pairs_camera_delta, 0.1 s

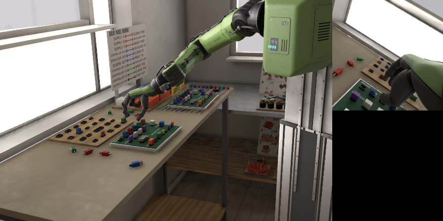R -126 20 1434, -27 92 27, -93 -33 19, 29, tips 15 24 124, 24 68 125, 6 69 126, -10 40 65. Base. Camera 545, -4 -95 -30

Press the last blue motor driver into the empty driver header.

position x=-52 y=-17 z=+6 rotation rx=-0.8 ry=-6.0 rz=+2.5 grip=-1 thumb thumb_x=+0 thumb_y=+0 thumb_z=+0 index index_x=+0 index_y=+0 index_z=+0 middle middle_x=+0 middle_y=+0 middle_z=+0 ring ring_x=+0 ring_y=+0 ring_z=+0 | base forward=+0 left=+0 turn_left=+0.0
